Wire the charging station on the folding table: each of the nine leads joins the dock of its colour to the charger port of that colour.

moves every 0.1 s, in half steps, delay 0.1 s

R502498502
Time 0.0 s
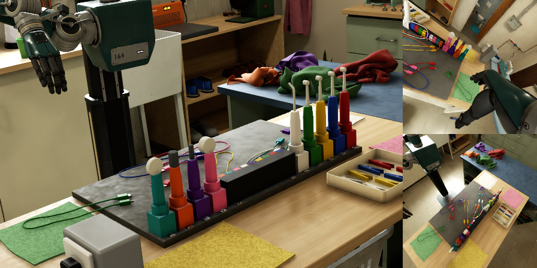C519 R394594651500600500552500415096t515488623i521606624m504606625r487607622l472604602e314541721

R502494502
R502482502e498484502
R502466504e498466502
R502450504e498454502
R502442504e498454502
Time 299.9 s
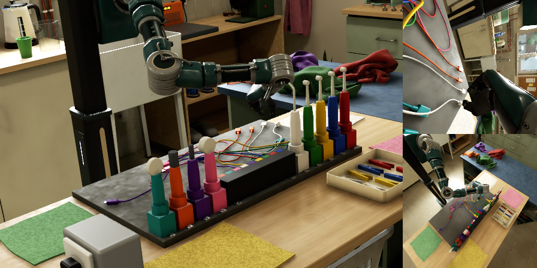C519 R537648718530582549416499554010t515529624i515565625m507544574r490540566l479539559e464600678

R539514574500474498500
R526522549500482498500
R513528527500490498500
R502520508
R496508502
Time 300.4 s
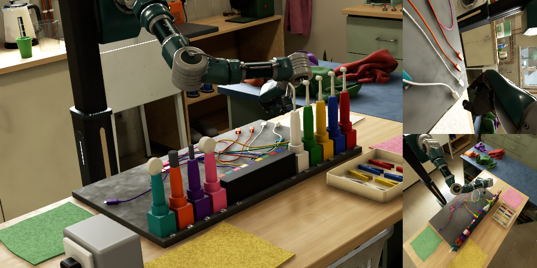C519 R545653732522582552408500539010t515529624i515565625m507544574r490540566l479539559e480600684

hold
hold
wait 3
R496498498
R494498498
hold
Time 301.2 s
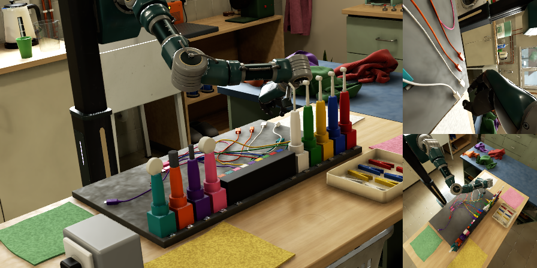C519 R544654731522582552408500539010t515529624i515565625m507544574r490540566l479539559e480601685

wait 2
R500498502t500504500i500496500
R502500504t500503499i500497499m500500499
R504502502500502508500t500505499i500495499m500500497r500500498l500500498
R504506500499502516500t500499500i500501500m499500500r499500500l501500500
R508510496499500526500t500503500i500497500m500499500r500500499l500500499
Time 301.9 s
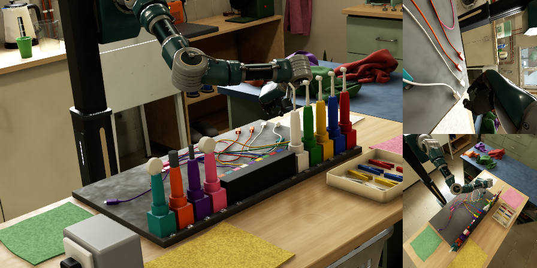C519 R545654732521583552408498539005t515533624i516561625m507544573r490540566l479539559e481601685

R510514496499498534500i500497499m500500498r500501498l500500498
R512514495498498536500t500504499m500500497r500500497
R508514496497498534500t500499500i500501500m500500502r500500502l500500502e564494547
R506510498497498526500t500502499i500499500m500500501r500500501l500500501e554492540
R504506498497498518500t500502500m500500498r500501498l501501499e543492534
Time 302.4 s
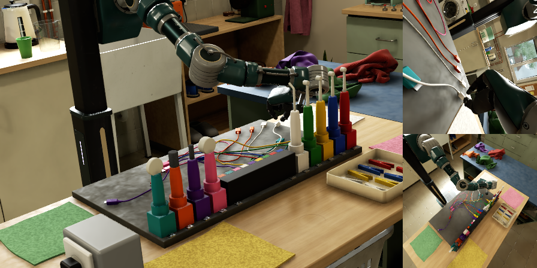C519 R547658730497586552412474539000t515536623i516558624m506544572r490540563l478539557e494601694

R500510498500500510500m500500497r500500497
R496514500500500504500t500497501i500503501m500500502r500500502l500500502e517498515
R494514502m500499503r500500502l500499503e512496507
R496508502i499503501m500500502r500500502e508494504
R494504502i499502501m500500501r500500501
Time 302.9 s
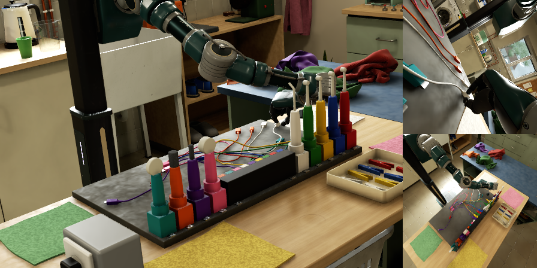C519 R547661730489585551414466539002t515535624i516559625m507543573r490540565l479539559e500599699

hold
R492502504
Ri500498500
R492500504498500498500
R490500504498500496500i500498500
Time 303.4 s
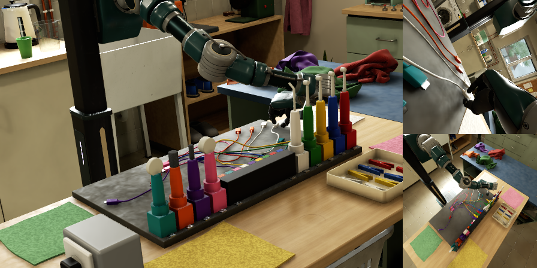C519 R547661730489585551414466539005t515533624i515562626m507543574r490540566l479539560e500599698

R490502504500500500500i500498499
R490504504504500504500
Rt500499501
hold
R494504504500500502500
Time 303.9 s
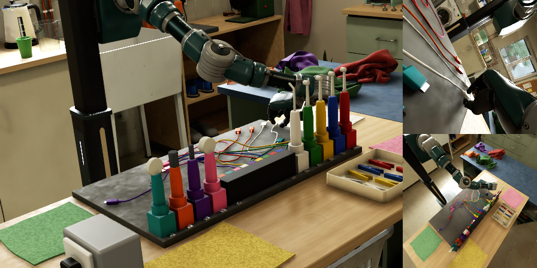C519 R546662730489585552414466538004t514533624i516560625m507544574r490540566l479539560e499599698

Rt501504500i500496500
Rt501505500
Rt501505500i500501500
Rt501505500i500501500
Rt501505500
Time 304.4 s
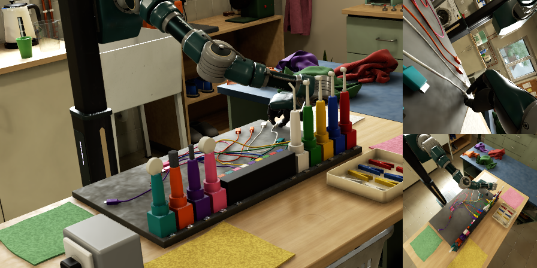C519 R545662731488585552415465538000t514537624i516559626m507544574r490540566l479539560e499600698

R496500502t501505500
R496500502t501502499i501496499l500500499
Rt501505498i501492498m500500497r500500497l500500497
R494502502498500496500
R492502502494500490500m500500497r500500497
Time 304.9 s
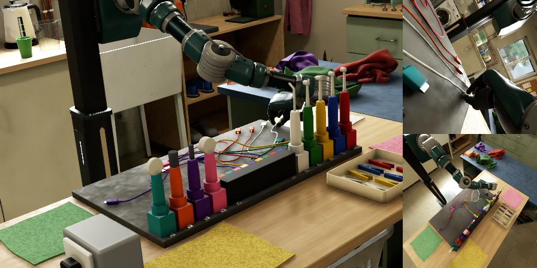C519 R545662731488585552415465538000t515542624i516559626m507544572r490540564l478539558e499600698

R492502502493500486500m500500497r500500497l501501498
R492504502493500484500m500500497l501501498
R494504502493500484500m500500497r500501498l501501498
R494506502493500484500m500500497r500501498l500501498
R494508502493500484500
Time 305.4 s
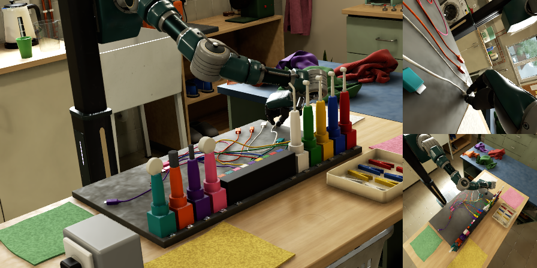C519 R545662731498588547411477540000t515542624i516559626m507544568r490541560l479540555e495597692

R492508502493502484500
R492510502491502484500
R494512502491500484500e485482477
R494512502491500484500
R494514500491500484500
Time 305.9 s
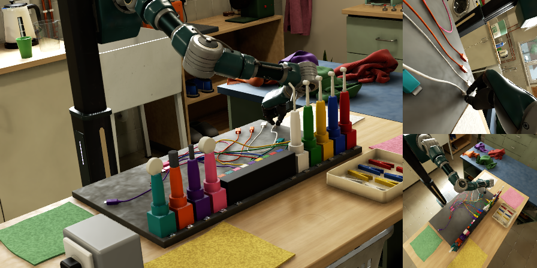C519 R544661731511590542409492540000t515542624i516558625m507544566r490541559l479541554e491592686

R496514500493500488500
hold
hold
R498514498498502498500t501502499r499501500
Rt500498500i500498499m500500502r499500501l501499501
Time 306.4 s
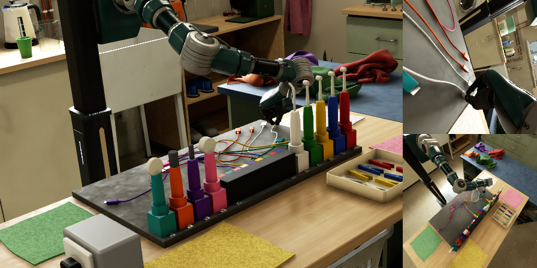C519 R544661731516590539408499540000t515544623i516557625m507544566r490541559l479541554e489589683

Rt500490501i499503500m499501504r500500502l500500502
Rt500486501i499507500m499500505r500497504l501498504
Rt500486501i499507501m500501504r500498504l501498503
Rt500492500i499508501m500500502l500498503
Rt500497500m500500502r500500502l500500502
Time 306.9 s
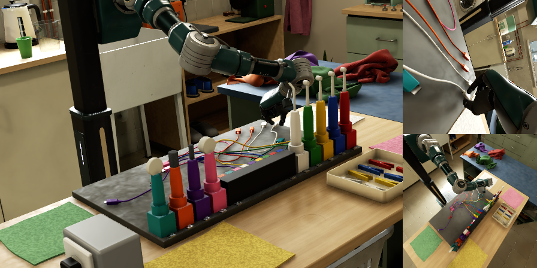C519 R545661731517590539409500541007t515530624i516561624m506545572r490539563l479539557e488589682

Ri499507501
Ri499505501r500501501
Rm500499501r500501501
R500502502i500497500r500501501l500500501
Rt501503500i501495499
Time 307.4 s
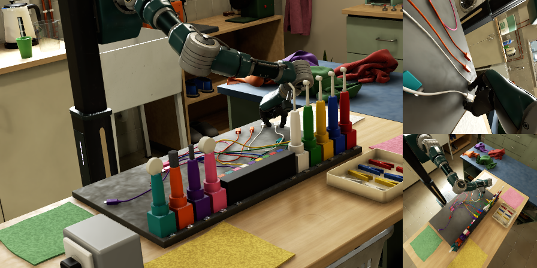C519 R544663731517591539409500541013t515529624i514570626m506544574r490540565l479539559e488590682

Rt501506499i502492498m500500497r500501498l500501498
Rr500500497l501500497
R498502502500500500500t501506499i501493499m500500497l501500497
R498500500504498502500t501511497i501489497m500500497r500500497l501500498
R500500500508494504500t502517494i502483494m500500497r500500497l500500498
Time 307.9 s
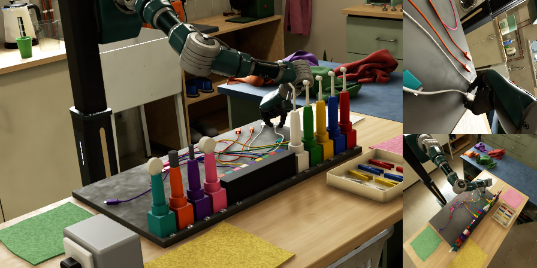C519 R544663731517591539409500541004t515535623i516563624m506543571r490540563l479539557e488590682

R502500498514492509500t502512496i502488496m500500497l500500498
R502498498517490513500t501504499i501496499m500500497r500500497l500501498
R502498498521488515500t500499501i500500501m500500497l501501498
R504498498525486517500i500499500m500500497r500501498l500501498
R504498498523488519500t500501500i500497500m500501498
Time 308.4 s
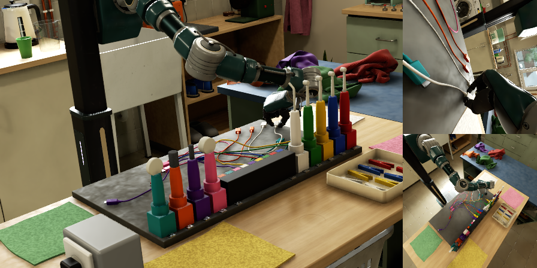C519 R545662731505585552406486532002t516536623i516562625m507544566r490540559l479540554e492595688

R504498500521490517500m500501500r499502499
R500498502515492515500r499501500e538512548
R498498502512494511500t499502500m500500502r500501501l500500501
R498496500506496504500t499501500i500499500m500499503r500500502l500500502
Rt499500500m500499503r500499503
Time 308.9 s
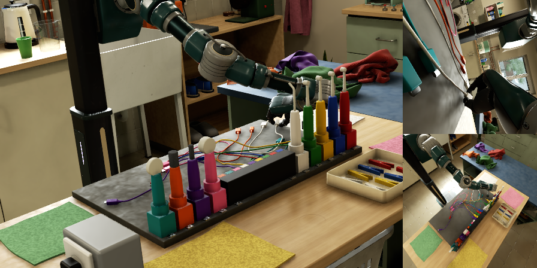C519 R546662731491575565407470522002t515536624i516561625m507544566r490542559l478540553e500599699

R496498500m500500503r500499503l501499502
Rt500502500i500497499m500500503l501499502
Rt501507498i501493498m500500501l501500501
Rt501509498i501492498m500500497r500501498l500501498
Ri501492498
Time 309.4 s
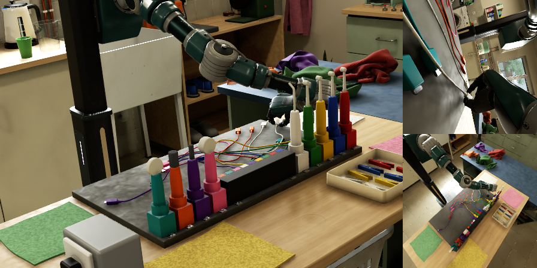C519 R546662731490575565407470521001t515536624i516561625m507543570r490541562l479540556e501600700

Rm500500497r500500497
Rt500508497i501491497m500500497r500501497l500501498
hold
Rm500501498r500501498l500501498
hold
